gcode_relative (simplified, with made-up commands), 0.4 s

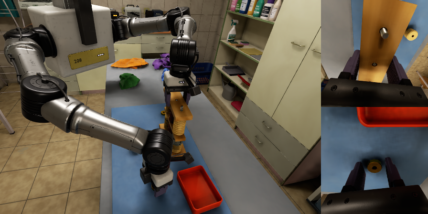R 689 -183 32, 0 0 -100, 94 -35 0, 44. L 599 19 214, 0 -1 -100, -63 -77 0, 56. Camera 878 -426 553, -50 64 -58, 76 65 5

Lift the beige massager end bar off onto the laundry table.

T1 G91 G1 X0.5 Y-0.6 Z23.2
T2 G91 G1 X0.0 Y0.0 Z0.0 A0.0 B0.0 C0.0 S46.4
